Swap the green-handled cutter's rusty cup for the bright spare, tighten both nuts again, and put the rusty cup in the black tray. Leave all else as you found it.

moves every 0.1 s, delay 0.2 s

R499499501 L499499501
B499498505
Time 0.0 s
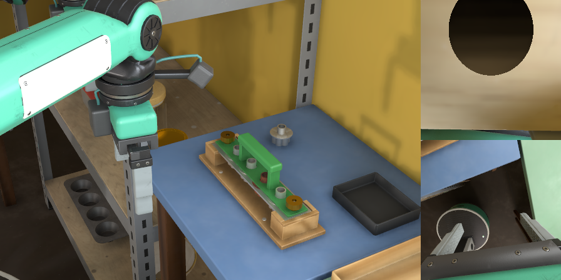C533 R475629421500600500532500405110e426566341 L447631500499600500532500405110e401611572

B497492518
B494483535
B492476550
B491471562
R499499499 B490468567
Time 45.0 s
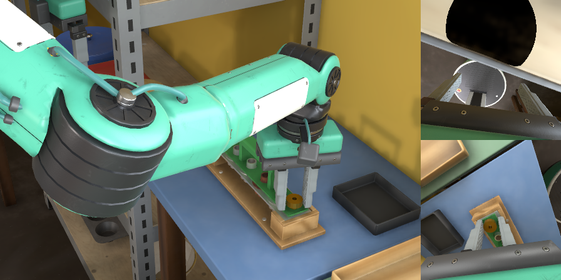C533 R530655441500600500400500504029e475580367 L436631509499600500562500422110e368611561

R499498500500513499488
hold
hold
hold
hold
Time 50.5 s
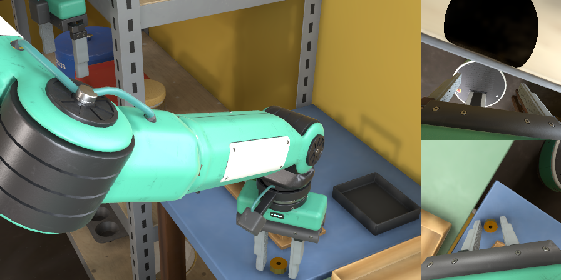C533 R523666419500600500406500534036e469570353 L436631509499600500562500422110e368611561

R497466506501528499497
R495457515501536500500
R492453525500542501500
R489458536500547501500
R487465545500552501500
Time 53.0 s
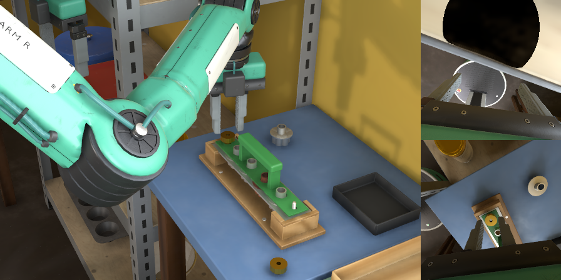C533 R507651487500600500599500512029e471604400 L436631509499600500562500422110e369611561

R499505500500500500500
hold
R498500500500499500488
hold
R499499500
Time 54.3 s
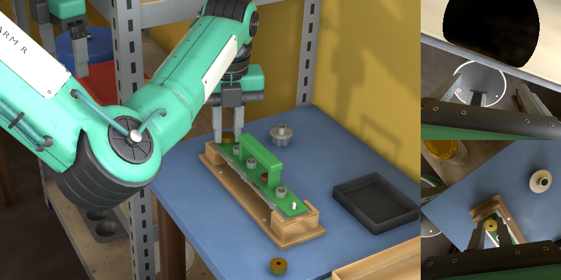C533 R507655487500600500597500522022e471604400 L436631509499600500562500422110e369611561

R499499500499439500500
R499499499500439500500
R499499499500439500500
R499499499499439499500
R499499499500439499500
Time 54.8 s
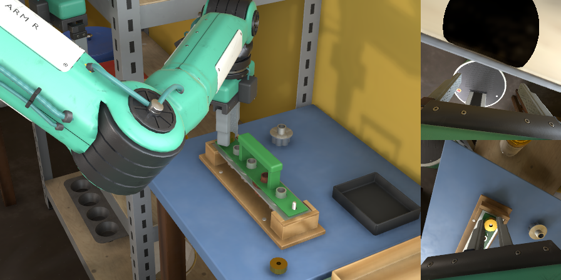C533 R507655487500600500523500597022e478595397 L436631509499600500562500422110e369611561

R499499499500439500500
R499499499499439500500
R499499499499439500500
R499499499500439500500
R499499499500439499500
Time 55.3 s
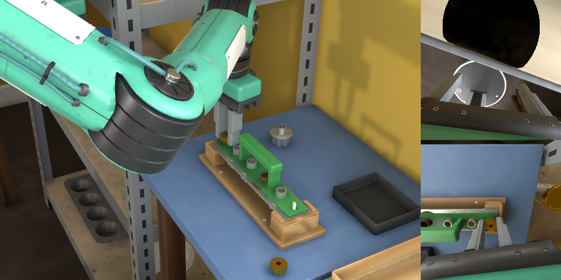C533 R507655487500600500422500563022e483587396 L436631509499600500562500422110e369611561

R499499499499439499500
R499499499499440500500
R499500499499439500500
R499499499500440499500
R499499498500438499500
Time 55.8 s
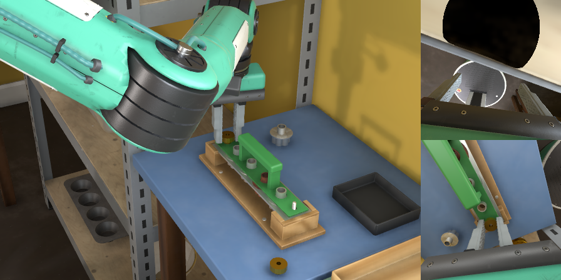C533 R507655487500600500409500459022e487581397 L436631509499600500562500422110e369611561

R499500498500439500500
R499500498499439500500
R499500498499439500500
R499499498500439499500
R499499498500439500500
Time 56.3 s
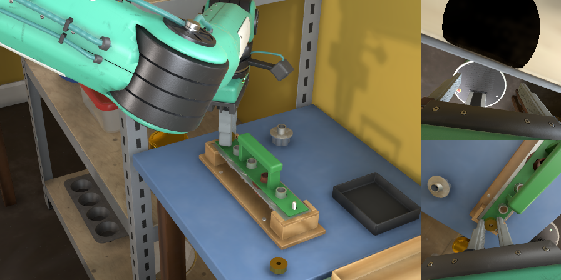C533 R507655487500600500498500400022e489576397 L436631509499600500562500422110e369611561

R499500498499443500500
R499500498499464500500
R499499498500486499510
R499499498500498499506
R499499499500500500500
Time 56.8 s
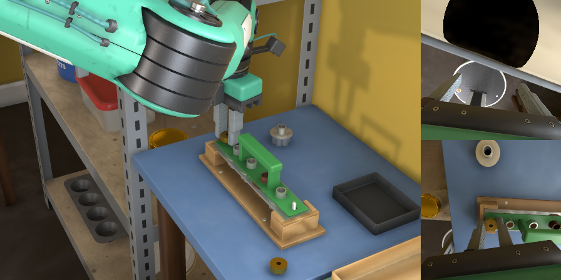C533 R507655487500600500568500427029e491573398 L436631509499600500562500422110e369611561

hold
R499499501500504500500
R499499501500525500500
R499499501500548500500
R499499500500558500500
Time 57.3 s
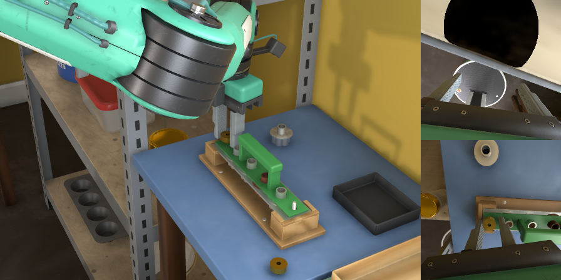C533 R507655487500600500557500418028e490573397 L437631509499600500562500422110e369611561

R499499500500560500500
R499499500500562500500
R499499500500561500500
R499499500500561500500
R499498500500561500500
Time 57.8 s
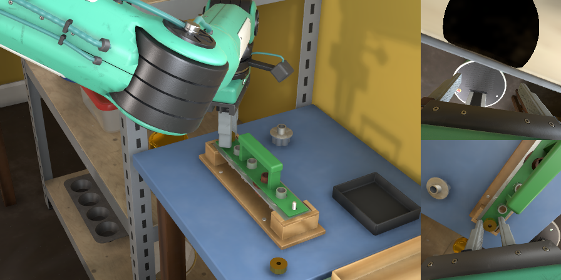C533 R507655487500600500453500412029e488578397 L437631509499600500562500422110e369611561

R498499500500561500500
R498499500500562500500
R498499500500561500500
R499498501500560500500
R499499501500561499500
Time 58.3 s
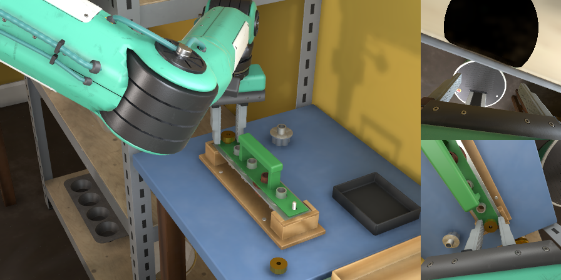C533 R507655487500600500400500504028e485583396 L436631509499600500562500422110e369611561

R499499500499561499500
R499499500500561500500
R499499501500561500500
R499499501500560500500
R498499500500560500500e489517504
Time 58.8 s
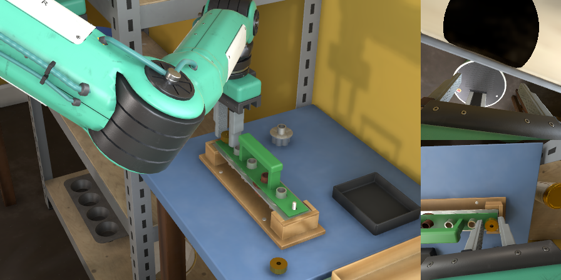C533 R507655487500600500460500592028e482590397 L436631509499600500562500422110e369611561

R498499500500561499500
R498499501500561499500
R499498501500561500500
R499499501500561500500
R499499500500561500500
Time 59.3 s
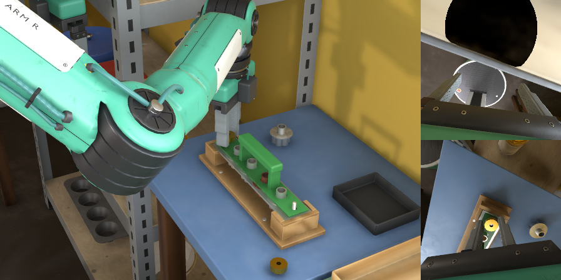C533 R507655487500600500564500577028e476598398 L436631509499600500562500422110e368611561

R499499501500557500500
R499499500500536500500
R498499500500514499489
hold
hold
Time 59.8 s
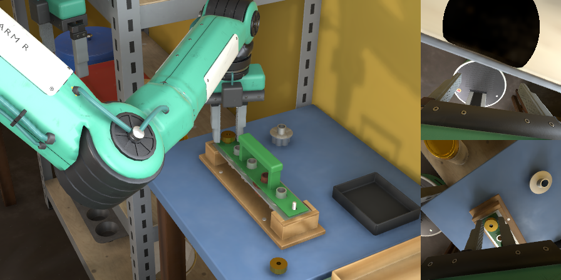C533 R507655487500600500600500510024e471604400 L436631509499600500562500422110e369611561

hold
R499498500500500500500
R499498500500500500490
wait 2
R499498500500475500500
R499498500500450500500
R499499499499439500500
R499499499499440500500
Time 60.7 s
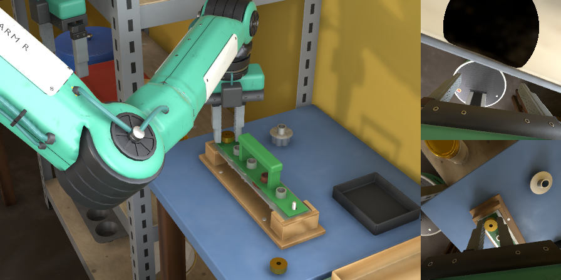C533 R507655487500600500594500533024e474601399 L436631509499600500562500422110e369611561

R499499499500440500500
R499499499500439500500
R499499499499439500500
R499499499499439499500
R499499499500440499500
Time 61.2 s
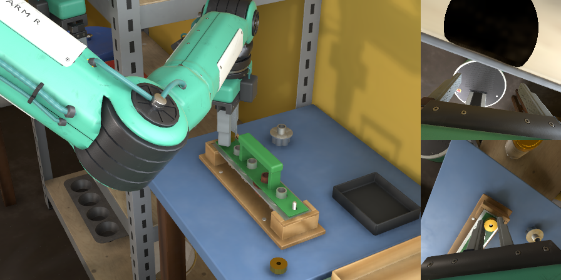C533 R507655487500600500512500599024e480592397 L436631509499600500562500422110e368611561

R499499499499439500500
R499499499499439500500
R499499499500439499500
R499499499500438499500
R499499499499438500500
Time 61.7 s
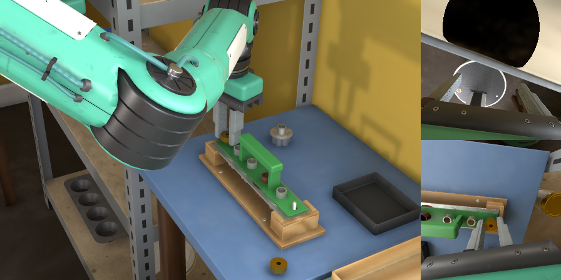C533 R507655487500600500416500555024e484585396 L436631509499600500562500422110e369611561

R499499499499440500500
R499499499500440499500
R499499499500439499500
R499499499500439500500
R499499499499439500500
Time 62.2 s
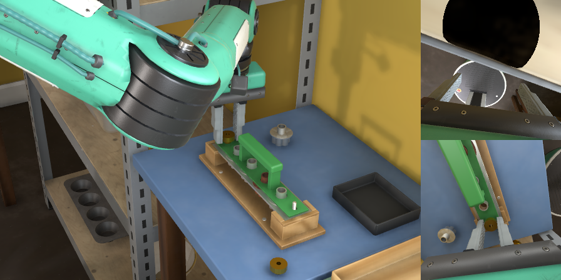C533 R507655487500600501414500448024e487579397 L436631509499600500562500422110e369611561

R499499498499439499500
R499499498500438499500
R499499498500440500500
R499499498499440500500
R499499498499444500500
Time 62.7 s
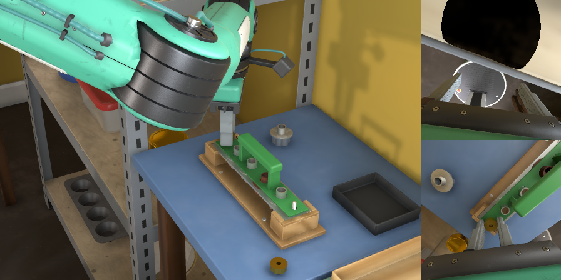C533 R507655487500600500510500400024e490574397 L436631509499600500562500422110e369611561

R499499498500463500500
R499499498500486500510
R499499498500498500505
R499499500500504500500
R499499500500525500500
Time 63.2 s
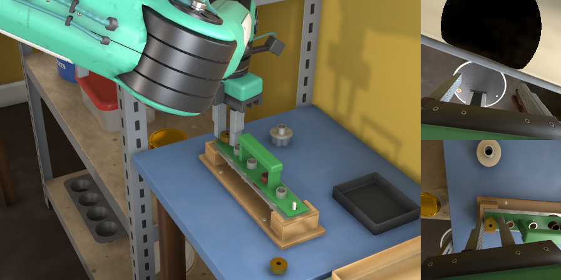C533 R507655487500600500569500427033e491572397 L436631509499600500562500422110e369611561

R499499500500548500500
R499499500500559500500
R500499500500561500500
R500499500500562500500
R499499500500561500500
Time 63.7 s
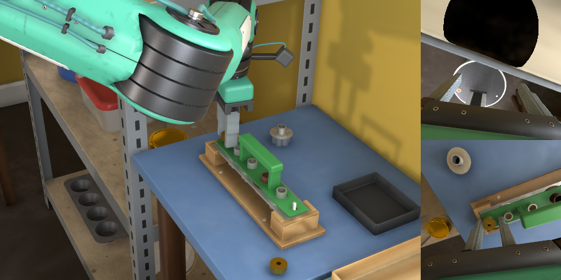C533 R506655487500600500507500400029e489576397 L436631509499600500562500422110e369611561

R498499500499561499500
R498499500499561499500
R499499501500561500500
R499499501500560500500
R499499501500561500500
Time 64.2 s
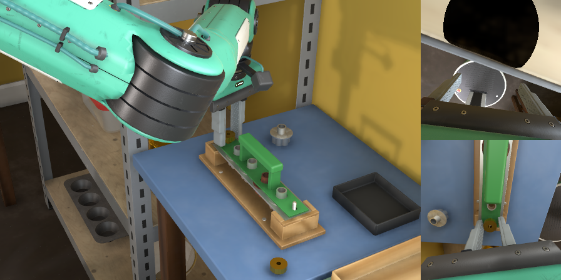C533 R507655487500600500413500450029e487581396 L436631509499600500562500422110e369611561

R498499500500562499500
R499498500500561499500
R499498500500560500500
R499499500500560500500
R498499501500561499500
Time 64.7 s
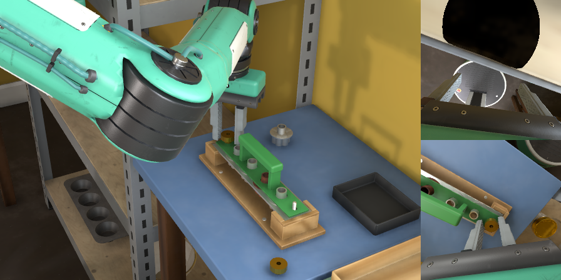C533 R507654487500600500417500556029e484586396 L436631509499600500562500422110e369611561

R498499501500561499500
R499499500500561500500e489518504
R499499500500561500500
R498499501500561500500
R499499501500561499500
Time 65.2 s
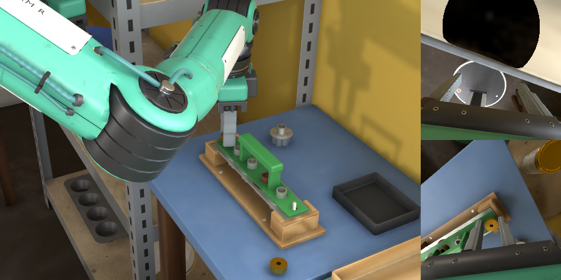C533 R507655487500600500514500599029e479595397 L436631509499600500562500422110e369611561

R499499501500560499500
R499499501500562500500
R498499500500556500500
R498499500500536500500
R499498501500513499488
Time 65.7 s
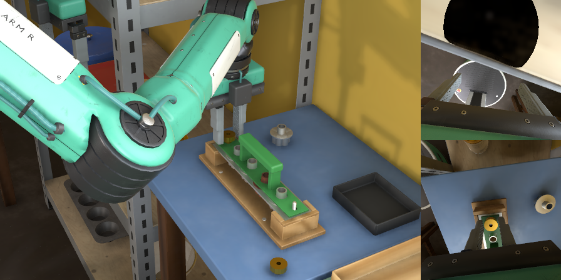C533 R507655487500600500595500531029e472603400 L436631509499600500562500422110e369611561

hold
R499499500500500500500
hold
hold
R499499499500500500490
hold
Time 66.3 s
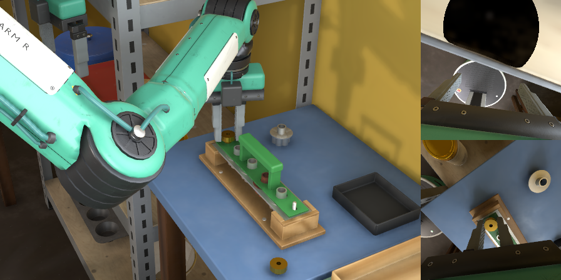C533 R507655487500600500600500510024e471604400 L436631509499600500562500422110e369611561

hold
R499499500500475500500
R499499499500450500500
R499499499499439500500
R499499499499439500500
R499499499499439500500
R499499499500439500500
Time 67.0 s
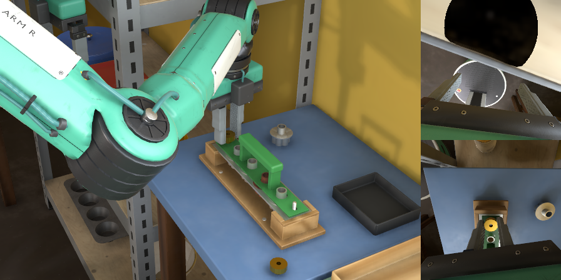C533 R507655487500600500563500578024e477597398 L436631509499600500562500422110e369611561

R499499499500439500500
R499499499500439499500
R499499499500439499500
R499499499499438499500
R499499499499438500500
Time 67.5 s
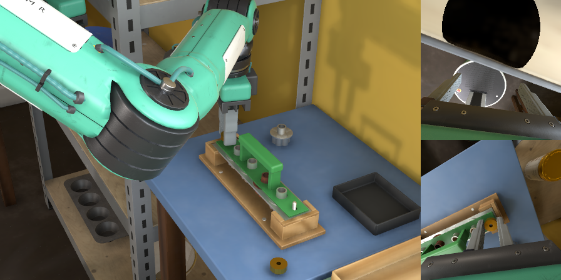C533 R507654487500600500458500591024e482589396 L436631509499600500562500422110e369611561

R499499499499439500500
R499499499500438499500
R499499499500438499500
R499499499500439500500
R500499499499439500500
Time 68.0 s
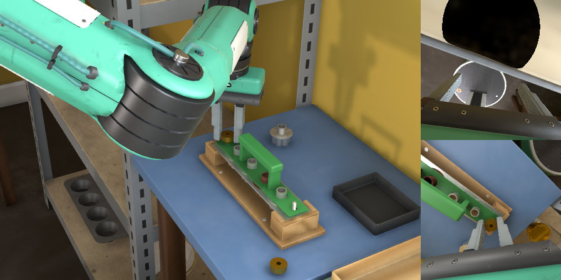C533 R507654487500600500400500502024e486583396 L436631509499600500562500422110e369611561

R499499499499439499500
R499499499500438499500
R499499499500438500500
R499499499499439500500
R499499499499439500500
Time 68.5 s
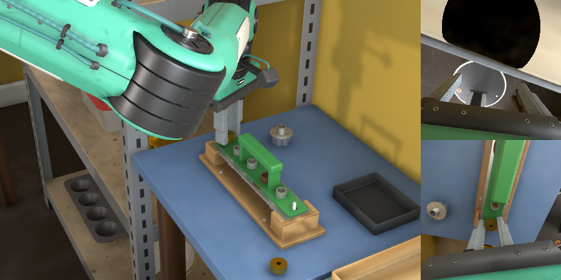C533 R507654487500600500455500411024e489577397 L436631509499600500562500422110e369611561

R499499498500438500500
R499499498500439500500
R499499498500442499500
R499499498500464499500
R499499498500485500510
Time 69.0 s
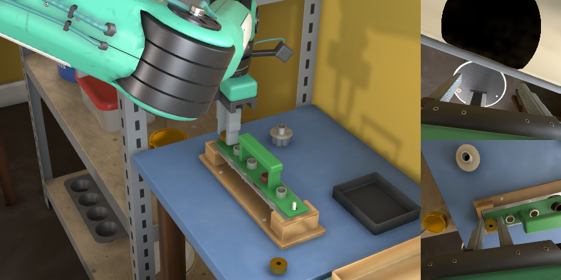C533 R507654488500600500558500419024e491573398 L436631509499600500562500422110e369611561

R499499498499497500505
hold
R499499500
R499499500500504500500
R499499500500525500500
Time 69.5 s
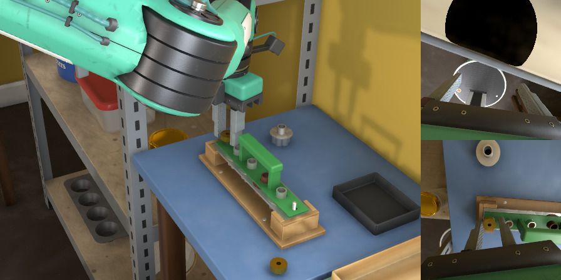C533 R507654487500600500568500427029e491572398 L436631509499600500562500422110e369611561

R499499500500548500500
R499499500500559500500
R499499500500562500500
R500499500500561499500
R499499500500560499500
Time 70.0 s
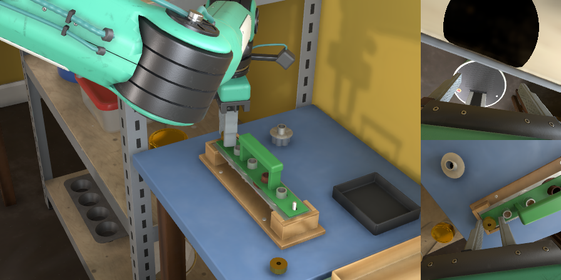C533 R507654487500600500495500400029e489575397 L436631509499600500562500422110e369611561

R499499500500561500500
R499499500500561500500
R499499500500561500500
R498499501500561500500
R498499501500561499500
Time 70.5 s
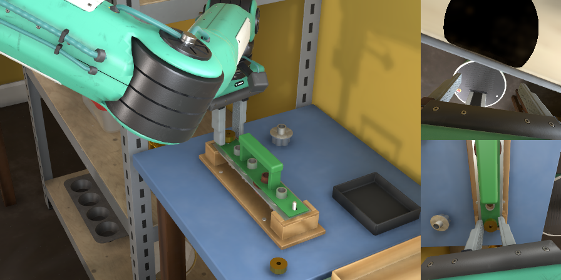C533 R507654487500600500408500460029e487581396 L437631509499600500562500422110e369611561

R498499501500561499500
R498499501500561500500
R499498500500562500500
R499499500500561500500
R499499500500561499500
